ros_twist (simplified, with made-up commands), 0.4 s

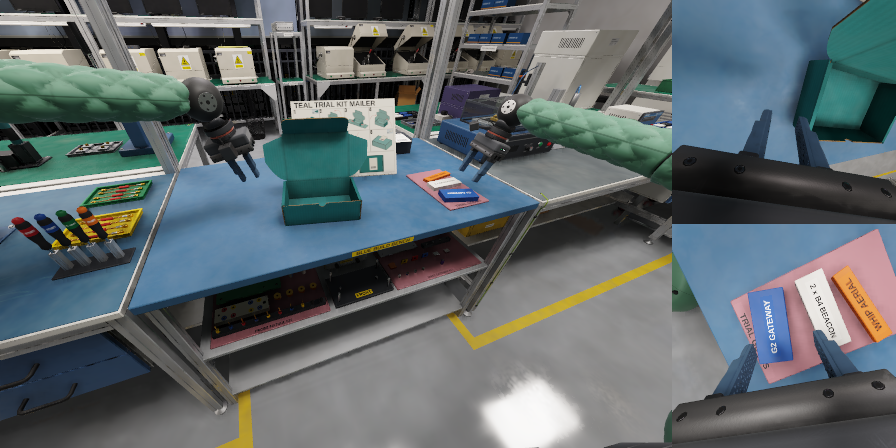R 815 -573 93, 1 34 -94, 100 0 1, 71. L 788 148 150, 14 -26 -96, -1 -97 26, 30. Base. Head -8 38. Camera 147 -15 456, 77 -11 -62, -14 -99 0

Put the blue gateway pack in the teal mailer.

right_twist: {linear: {x: -0.042, y: 0.010, z: -0.030}, angular: {x: 0.01, y: 0.01, z: -0.14}}
right_gripper: {position: 0.071}
left_twist: {linear: {x: 0.002, y: 0.001, z: -0.001}, angular: {x: 0.00, y: 0.00, z: 0.00}}
left_gripper: {position: 0.030}
cmd_vel: {linear: {x: 0.000, y: 0.000}, angular: {z: 0.000}}
head: {pan: 0.00, tilt: 0.00}
